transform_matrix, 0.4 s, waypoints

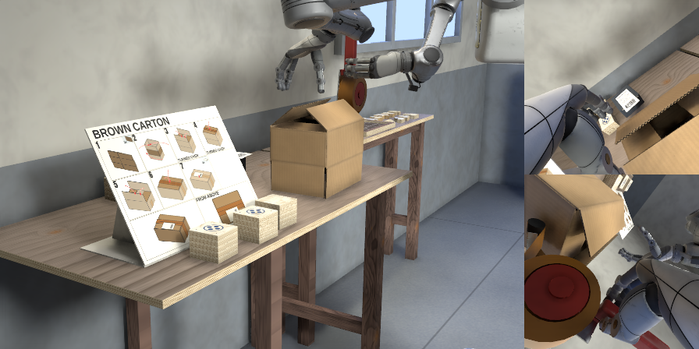R 509 -309 326, 98 -21 -1, 21 97 -8, 16, tips 16 33 134, 25 66 135, 6 65 135, -12 63 132. L 575 -34 298, 2 0 -100, -98 21 -2, 99, tips 9 6 134, 25 -108 136, 7 -109 136, -11 -109 132. Base. Camera 52 1675 485, 34 -91 -24, -94 -35 0
right matrix: -0.027 0.212 0.977 0.509 -0.079 0.974 -0.214 -0.309 -0.996 -0.083 -0.010 0.326; gripper: 0.016; thumb: 0.016 0.033 0.134; index: 0.025 0.066 0.135; middle: 0.006 0.065 0.135; ring: -0.012 0.063 0.132
left matrix: -0.215 -0.977 0.018 0.575 -0.977 0.215 -0.003 -0.034 -0.001 -0.018 -1.000 0.298; gripper: 0.099; thumb: 0.009 0.006 0.134; index: 0.025 -0.108 0.136; middle: 0.007 -0.109 0.136; ring: -0.011 -0.109 0.132
base: 0.000 0.000 0.000

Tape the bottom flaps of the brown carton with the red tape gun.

right matrix: -0.027 0.212 0.977 0.513 -0.082 0.973 -0.214 -0.310 -0.996 -0.086 -0.009 0.327; gripper: 0.001; thumb: 0.013 0.061 0.123; index: 0.023 0.052 0.130; middle: 0.006 0.056 0.131; ring: -0.011 0.056 0.129
left matrix: -0.212 -0.977 0.017 0.573 -0.977 0.212 -0.003 -0.053 0.000 -0.017 -1.000 0.288; gripper: 0.081; thumb: 0.011 -0.004 0.134; index: 0.025 -0.098 0.135; middle: 0.007 -0.099 0.135; ring: -0.011 -0.099 0.132
base: -0.001 0.000 -0.001
